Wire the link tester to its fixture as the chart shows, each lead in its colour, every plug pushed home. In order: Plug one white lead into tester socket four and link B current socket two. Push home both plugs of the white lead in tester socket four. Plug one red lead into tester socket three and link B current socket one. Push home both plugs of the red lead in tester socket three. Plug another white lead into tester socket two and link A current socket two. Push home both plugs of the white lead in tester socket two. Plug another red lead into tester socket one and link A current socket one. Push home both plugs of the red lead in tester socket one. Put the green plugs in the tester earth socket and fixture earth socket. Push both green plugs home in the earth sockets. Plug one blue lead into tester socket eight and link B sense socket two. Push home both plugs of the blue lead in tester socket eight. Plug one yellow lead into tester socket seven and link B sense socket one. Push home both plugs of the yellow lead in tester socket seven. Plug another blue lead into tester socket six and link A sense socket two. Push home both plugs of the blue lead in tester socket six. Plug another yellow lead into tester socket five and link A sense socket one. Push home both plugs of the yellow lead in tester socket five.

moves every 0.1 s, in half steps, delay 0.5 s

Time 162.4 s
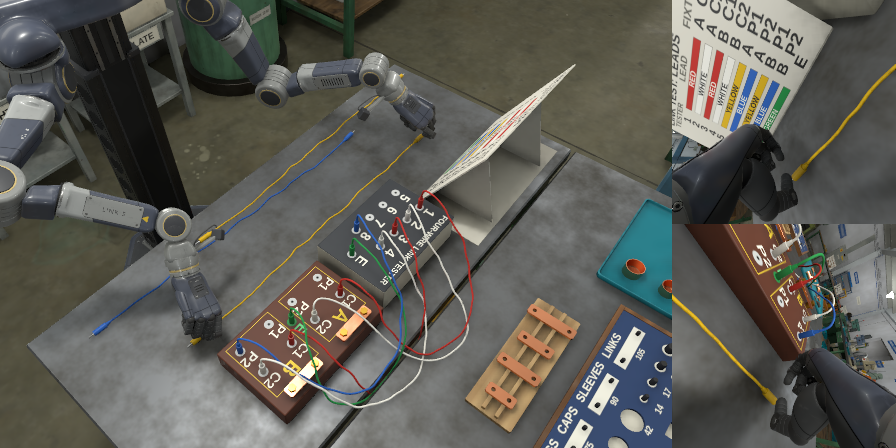C551 R426757381470590468573500432010t517529607i518564608m506543575r490540567l478539559e351675406 L557757533530590533425501566010t517471606i518436608m506456574r490460566l478461560e456737559

R498524501 L498522501500498500500
R498534501e514516502 L498530501
R498536499e516516502 L498532501
R499528502e510520503 L498528501500500500500
R498518501 L498518501
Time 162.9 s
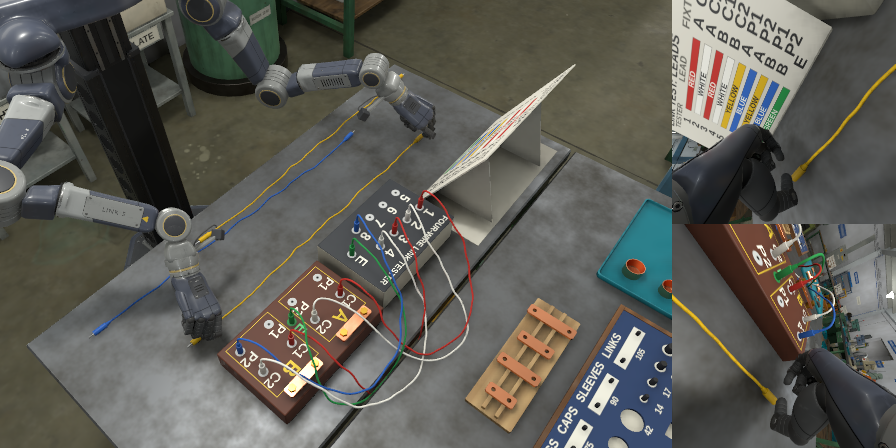C551 R426758381470590468573500432010t517529607i518564608m506543575r490540567l478539559e351676406 L557758533529590533425500566010t517471606i518436608m506456574r490460566l478461560e455737559

R498508501498500499500 L498508501
hold
Ri500501501
Rt501504500i500497501 Lt500496500i500504500
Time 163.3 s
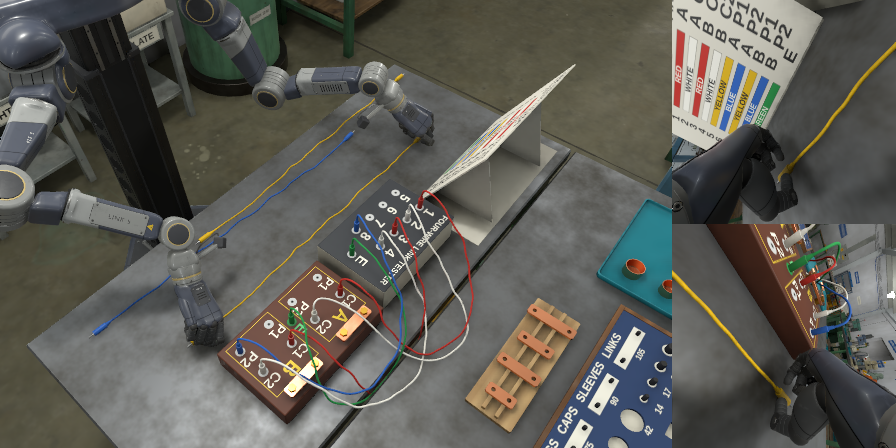C551 R426765381470590468573500432010t517529606i518564607m506543575r490540567l478539559e353680406 L557765533529590533424500565010t517471606i518436608m506456574r490460566l478461560e453738559

Ri500496501 Lt500495500
Rt500504500 Li500504500
Rt500503501i500496501 Li500504501
Ri500496501 Li500504501
Rt500502500i500496501 Lt500499500i500504501
